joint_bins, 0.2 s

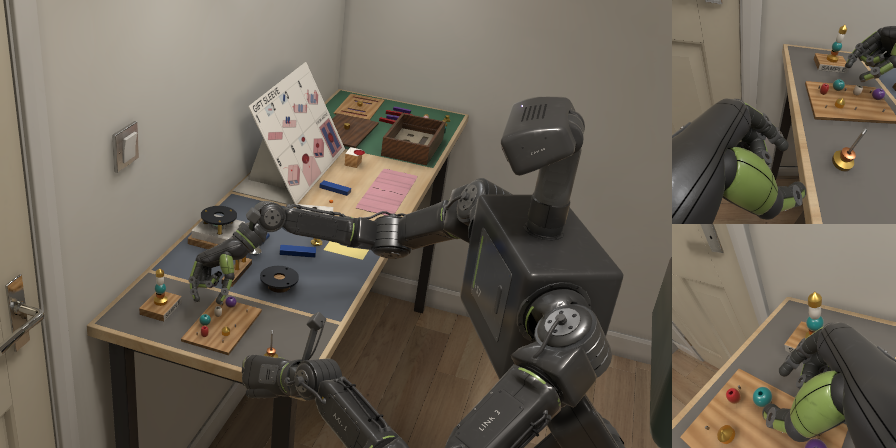R joints 29 44 -13 82 71 -56 28, 592 -317 57, 15 67 -73, 97 -24 -1, 20, tips 15 22 124, 15 71 125, 6 43 74, -10 40 66, -21 39 60. L joints 57 30 -77 101 47 -35 76, 483 -74 49, -16 -69 -70, -97 25 -3, 23, tips 15 -20 124, 15 -73 125, 6 -43 74, -10 -40 66, -21 -39 59. Torso joints 420. Base. Camera 622 1174 1094, -17 -85 -49, -99 15 8

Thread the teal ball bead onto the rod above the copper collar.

128 126 127 129 126 129 130 53 128 128 128 128 128 128 128 128 128 128 128 128 128 128 128 128 128 128 128 128 128 128 61 128 128 128 128 128 128 128 128 128 128 128 128 128 128 128 128 128 128 128
